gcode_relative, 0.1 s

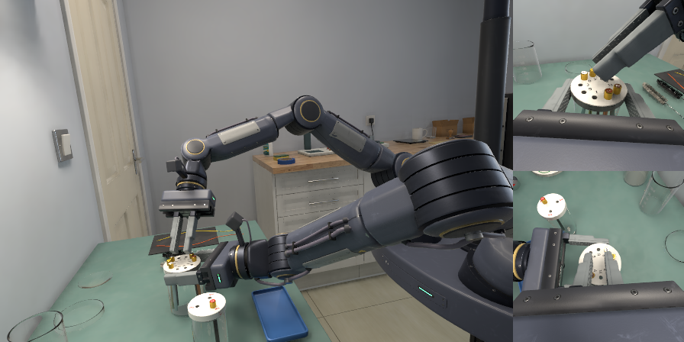R 691 -23 133, 23 63 -74, 94 -34 1, 18. L 696 -21 88, 89 -42 -16, -42 -91 0, 74. Camera 641 574 391, -19 -96 -19, -97 21 -8

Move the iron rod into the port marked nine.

T1 G91 G1 X-5.1 Y-3.8 Z-3.3 A0.0 B-0.1 C0.8 S17.8
T2 G91 G1 X0.0 Y0.0 Z0.0 A0.0 B0.0 C0.0 S64.6
